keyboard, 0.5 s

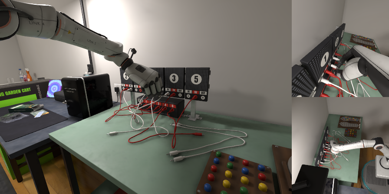R 36 193 694, 25 91 34, 80 1 -59, 0, tips 30 52 178, 30 83 179, 9 62 104, -14 58 93, -30 56 83. Base. Camera 1097, -2 28 96, 100 6 0

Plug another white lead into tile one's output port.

> thumb 1 1 -1 index -1 -4 -1
